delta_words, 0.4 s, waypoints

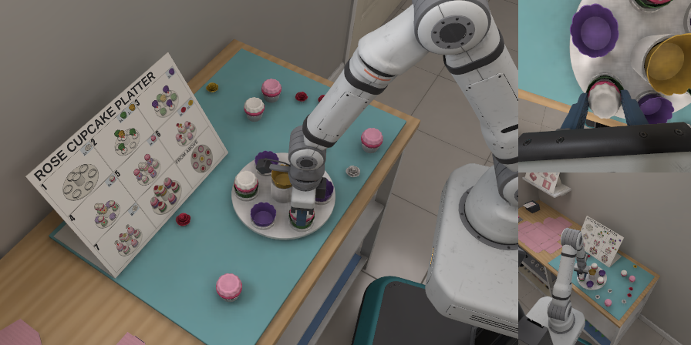R 84 1025 662, 0 100 1, 12 -1 99, 46. Camera 1096, -1 80 60, 100 1 0

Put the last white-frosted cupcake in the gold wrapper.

R right 0 tipright 1 open 25
